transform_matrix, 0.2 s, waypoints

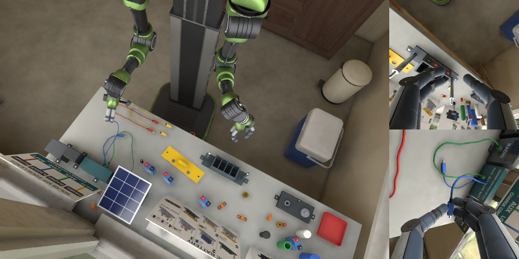R 449 -247 888, 62 -5 -79, 74 39 55, 6, tips 0 -19 144, 12 6 145, -12 3 146. L 322 399 941, 21 16 -96, -49 87 3, 34, tips 0 26 146, 12 -25 147, -12 -25 147. Base. Camera 842 241 2175, -36 -5 -93, -33 94 8
right matrix: -0.280 0.736 0.616 0.449 0.920 0.388 -0.046 -0.247 -0.273 0.554 -0.786 0.888; gripper: 0.006; thumb: 0.000 -0.019 0.144; index: 0.012 0.006 0.145; middle: -0.012 0.003 0.146
left matrix: -0.845 -0.491 0.211 0.322 -0.467 0.871 0.156 0.399 -0.260 0.033 -0.965 0.941; gripper: 0.034; thumb: 0.000 0.026 0.146; index: 0.012 -0.025 0.147; middle: -0.012 -0.025 0.147
base: 0.000 0.000 0.000

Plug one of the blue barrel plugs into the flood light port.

right matrix: -0.768 0.507 0.392 0.506 0.525 0.848 -0.067 -0.272 -0.367 0.154 -0.918 0.900; gripper: 0.000; thumb: 0.000 0.003 0.134; index: 0.012 -0.011 0.136; middle: -0.012 -0.015 0.135
left matrix: -0.845 -0.494 0.204 0.322 -0.471 0.869 0.154 0.400 -0.253 0.034 -0.967 0.941
base: 0.001 -0.001 0.000
